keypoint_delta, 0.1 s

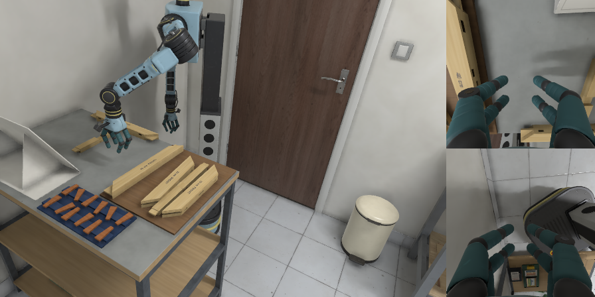R -265 1062 1883, 0 100 0, 83 0 -56, 20, tips 19 -18 131, 19 18 131, -19 18 131, -19 -18 131. L -364 696 1077, -1 100 1, -86 -1 52, 38, tips 19 27 131, 19 -27 131, -19 -27 131, -19 27 130. Base. Camera 1634, 4 53 85, 100 -8 0

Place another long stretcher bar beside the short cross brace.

R500500500497500503504500498t500500500i500500500m500500500r500500500 L552500457497500501504499495t500500500i500500500m500500500r500500500 B500500500
